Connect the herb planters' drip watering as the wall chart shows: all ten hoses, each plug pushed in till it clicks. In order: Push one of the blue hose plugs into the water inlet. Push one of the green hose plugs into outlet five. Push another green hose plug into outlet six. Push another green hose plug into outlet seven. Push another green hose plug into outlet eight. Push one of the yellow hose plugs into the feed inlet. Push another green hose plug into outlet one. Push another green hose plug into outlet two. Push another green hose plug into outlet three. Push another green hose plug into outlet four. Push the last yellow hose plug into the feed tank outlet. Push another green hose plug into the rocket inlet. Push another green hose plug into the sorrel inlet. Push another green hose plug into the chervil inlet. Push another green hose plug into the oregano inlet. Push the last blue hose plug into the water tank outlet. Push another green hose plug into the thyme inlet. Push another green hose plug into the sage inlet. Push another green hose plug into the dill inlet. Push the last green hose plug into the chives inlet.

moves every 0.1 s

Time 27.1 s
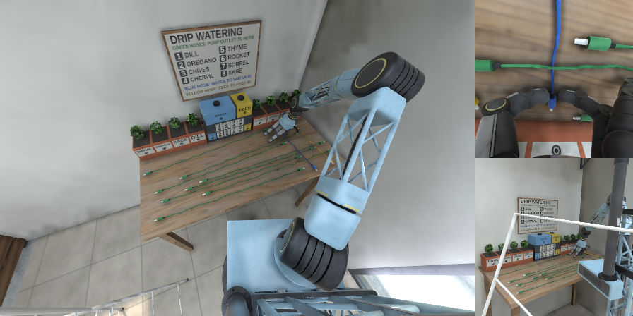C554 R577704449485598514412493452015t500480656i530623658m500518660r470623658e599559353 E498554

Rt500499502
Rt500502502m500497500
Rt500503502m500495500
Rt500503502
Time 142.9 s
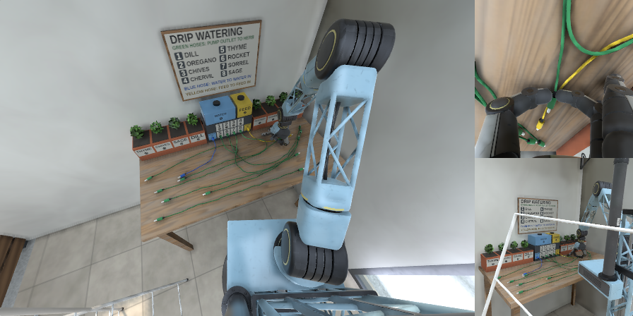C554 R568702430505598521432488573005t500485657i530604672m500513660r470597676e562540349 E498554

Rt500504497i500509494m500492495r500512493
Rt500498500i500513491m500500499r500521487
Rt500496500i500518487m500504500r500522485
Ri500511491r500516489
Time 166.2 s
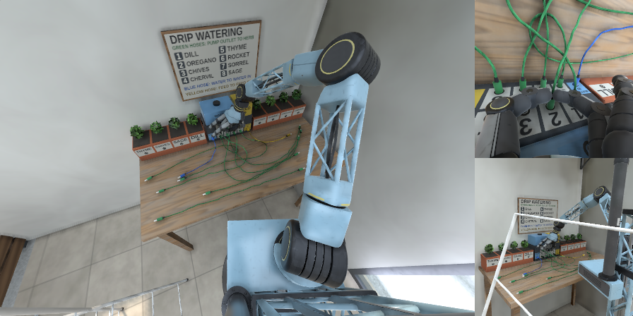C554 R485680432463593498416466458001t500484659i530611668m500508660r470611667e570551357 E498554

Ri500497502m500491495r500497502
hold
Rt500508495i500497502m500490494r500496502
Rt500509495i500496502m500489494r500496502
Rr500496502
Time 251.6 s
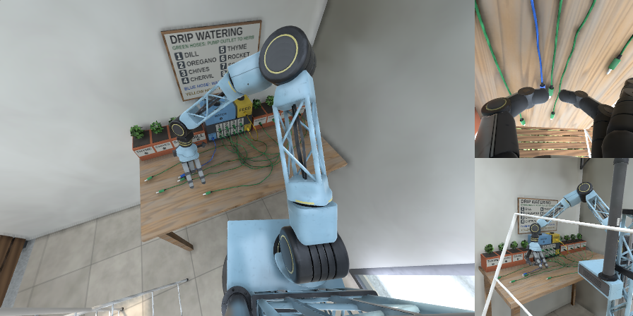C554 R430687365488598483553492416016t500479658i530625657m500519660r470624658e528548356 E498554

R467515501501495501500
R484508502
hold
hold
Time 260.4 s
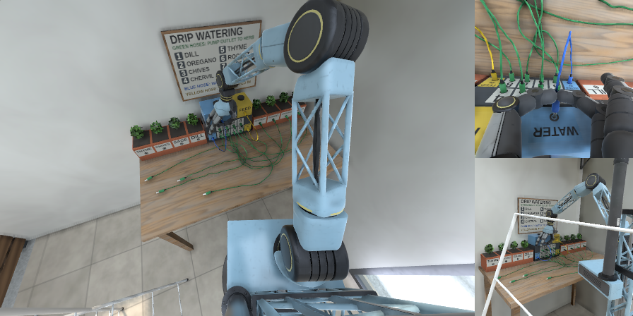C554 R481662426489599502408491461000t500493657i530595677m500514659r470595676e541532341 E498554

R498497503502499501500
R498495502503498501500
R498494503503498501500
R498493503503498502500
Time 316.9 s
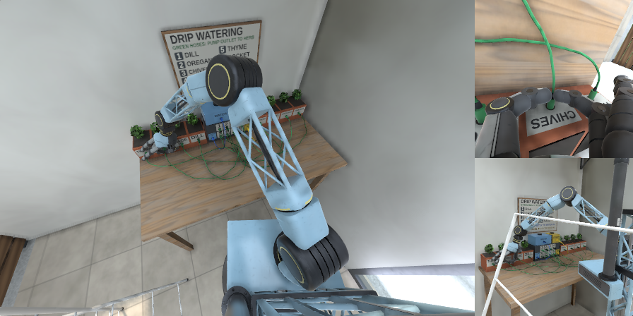C554 R390690396462593498416465458001t500484659i530613667m500509660r470612667e497556350 E498554

R497498509
R497498509t500506497i500499501m500493496r500498501
Ri500497502m500492496r500497502
Rt500507496r500496502
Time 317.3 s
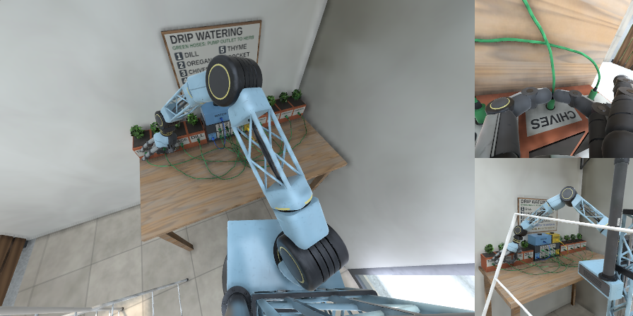C554 R390690397462593499416465458001t500484659i530611668m500509660r470611668e497557351 E498554

Ri500498501m500491495r500496503
R498498507t500506497i500501499m500492496r500499501
R499499503t500502498i500507495m500499498r500507496
R500499500t500497499i500512491m500507500r500514490
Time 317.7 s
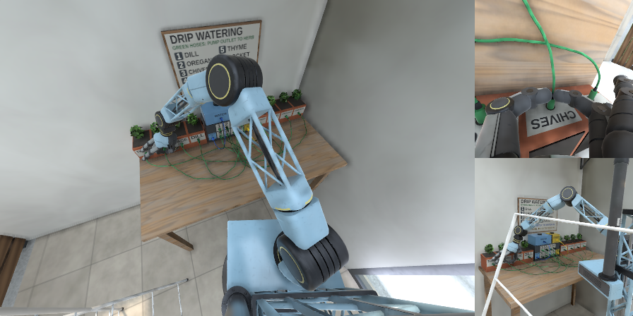C554 R390690396462592499416465458002t500484658i530614666m500510660r470612667e497556350 E498554

R501499497t500495499i500513490m500510500r500514489
R502499495t500494500m500510501r500510492
R502499493t500496500m500505501
R506497489t500498500
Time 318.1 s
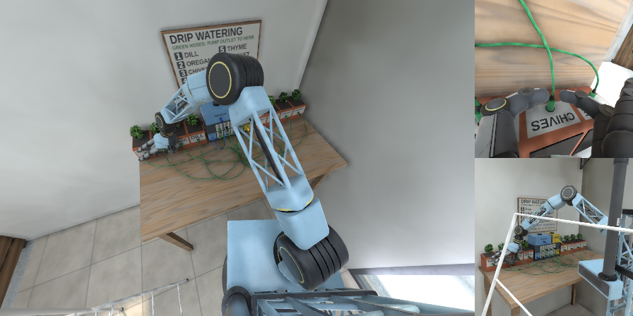C554 R391690394462592499416465458017t500479658i530625657m500519660r470625657e497555349 E498554

R512492481
R522485472t500498500m500502500
R533478463501500499500t500494500m500506499
R542475460t500491501m500509500
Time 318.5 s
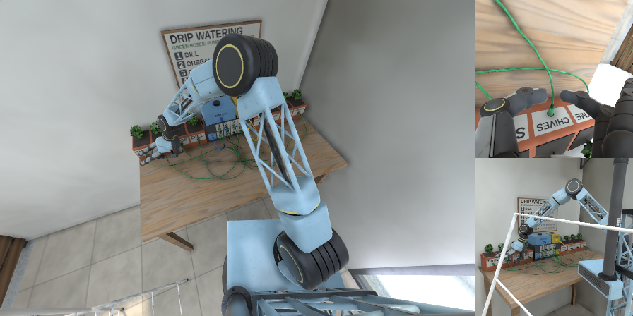C554 R401683382462592500416466457023t500476657i530625657m500522660r470625657e503544343 E498554

R547473462501500498500t500490501m500510500
R551474467501500498500e532460465
R553475470501500498500
R555477473t500498500m500501500
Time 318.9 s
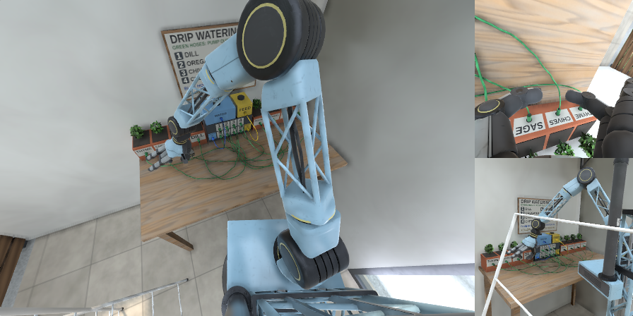C554 R422672368463593503416468457039t500468658i530625657m500531660r470625657e517527329 E498554

R558480477500500498500
R559486481500500498500
R559493485500500498500
R553502492500500498500e526487483
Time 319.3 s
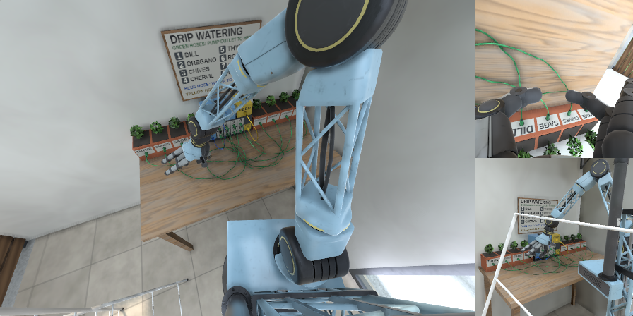C554 R446667361465593504415470457040t500467658i530625657m500531660r470625657e533517317 E498554

R540511498e516495495
R524513501
R511508502
hold
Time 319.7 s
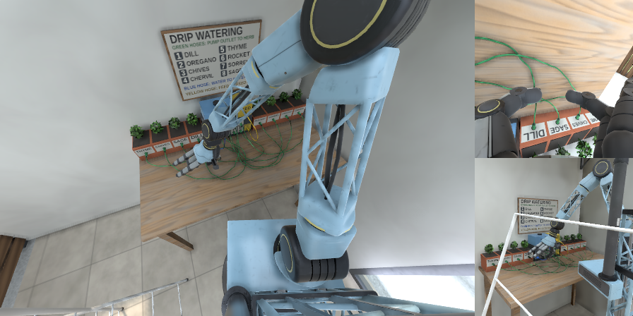C554 R455671361465594504415470457040t500467658i530625657m500531660r470625657e538516316 E498554

hold
hold
hold
hold
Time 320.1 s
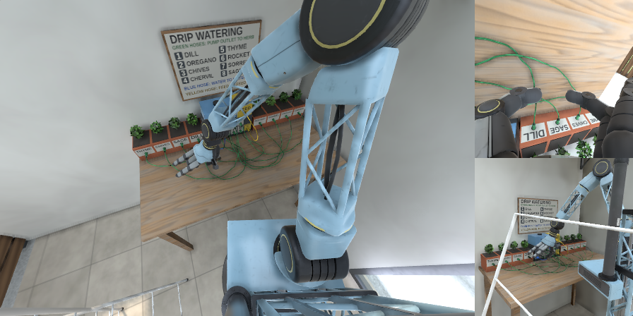C554 R455671361466594504415470457040t500467658i530625657m500531660r470625657e538516316 E498554

hold
hold
hold
hold
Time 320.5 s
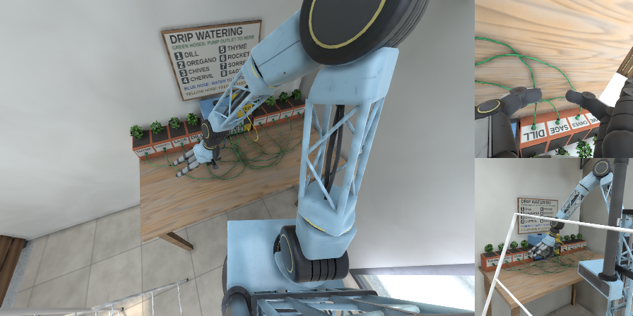C554 R455671361466594504415470457040t500467658i530625657m500531660r470625657e538516316 E498554

hold
hold
hold
hold
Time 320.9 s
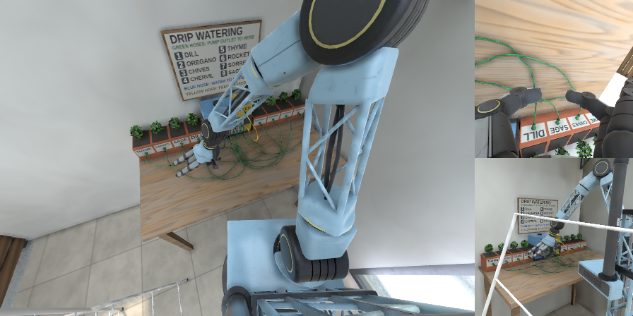C554 R455671361466594504415470457040t500467658i530625657m500531660r470625657e538516316 E498554

done
